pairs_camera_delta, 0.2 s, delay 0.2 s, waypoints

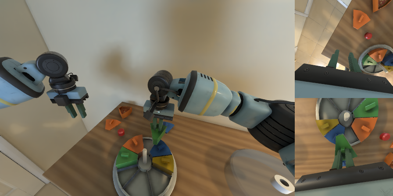R 44 128 429, 0 85 53, -97 -13 22, 11. L -291 71 417, 0 85 53, 100 0 -1, 31. Base. Camera 479, 0 -85 -53

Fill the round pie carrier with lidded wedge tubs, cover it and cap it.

R: position x=-34 y=+11 z=+1 rotation rx=+0.2 ry=-1.1 rz=-0.6 grip=-11 | L: position x=+0 y=+0 z=+0 rotation rx=+0.0 ry=-0.4 rz=-0.3 | base forward=+0 left=+0 turn_left=+0.0
